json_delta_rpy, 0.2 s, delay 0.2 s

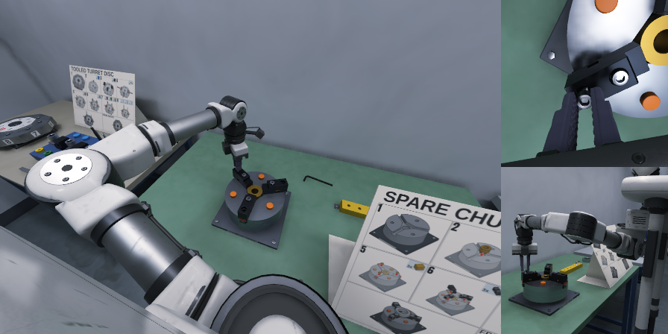R 663 239 173, 1 0 -100, -71 -70 0, 15. Base. Camera 247 29 613, 67 25 -70, 35 -94 0

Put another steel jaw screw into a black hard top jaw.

{"arm": {"position": {"x": 0.0, "y": 0.0, "z": -1.2}, "grip": 0.00}}
